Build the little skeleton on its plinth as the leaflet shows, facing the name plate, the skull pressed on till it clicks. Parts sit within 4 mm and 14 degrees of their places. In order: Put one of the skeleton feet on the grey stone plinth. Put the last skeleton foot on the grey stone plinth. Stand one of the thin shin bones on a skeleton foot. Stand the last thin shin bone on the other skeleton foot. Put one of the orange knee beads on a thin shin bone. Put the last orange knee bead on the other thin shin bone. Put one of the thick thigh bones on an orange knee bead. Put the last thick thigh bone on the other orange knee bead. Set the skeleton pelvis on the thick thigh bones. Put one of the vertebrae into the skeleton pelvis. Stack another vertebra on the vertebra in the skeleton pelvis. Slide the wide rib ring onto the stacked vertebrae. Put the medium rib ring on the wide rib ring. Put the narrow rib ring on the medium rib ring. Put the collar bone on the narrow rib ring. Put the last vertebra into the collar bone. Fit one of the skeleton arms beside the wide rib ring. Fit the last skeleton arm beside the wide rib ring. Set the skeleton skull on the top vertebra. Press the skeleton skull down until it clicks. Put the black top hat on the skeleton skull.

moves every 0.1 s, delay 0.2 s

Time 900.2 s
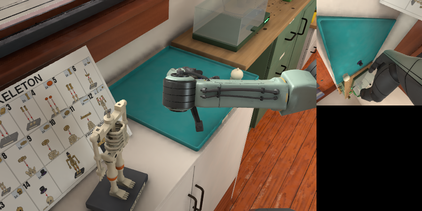C538 R533631445573521565433543560036t519518649i520594650m508552589r487548580e596598396

hold
R502500503500503503500
R503500506500506507500
R504500507500507508500
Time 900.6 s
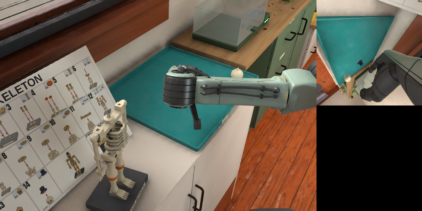C538 R533631445574523564433541562036t519518649i520594650m508552589r487548580e596598397

R504500507501507508500
R504500508501508510500
R505501509501509511500
R506501511501511512500
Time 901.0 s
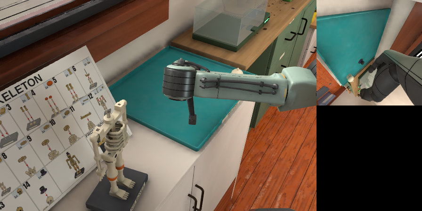C538 R535631448577533555436533569036t519518649i520594650m508552589r487548580e597598397

R507500512501512513500
R507500512501512513500
R507501512502513513500
R507501512502513513500
